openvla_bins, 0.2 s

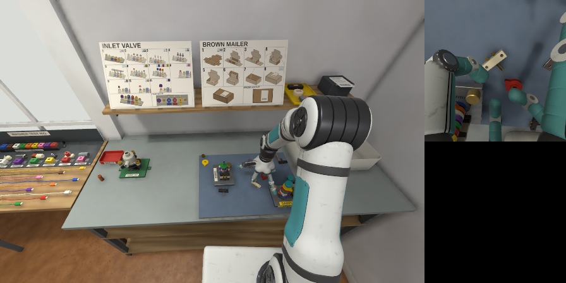R 249 184 895, 0 71 70, 71 -49 50, 38, tips 0 -27 132, 112 -36 130, 16 22 133, -16 22 133, -111 -36 131. Base. Camera 857, 0 -71 -71

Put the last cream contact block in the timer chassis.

127 149 146 128 128 128 62 128 128 128 128 128 128 128 128 128 128 128 128 128 128 128 128 128 128
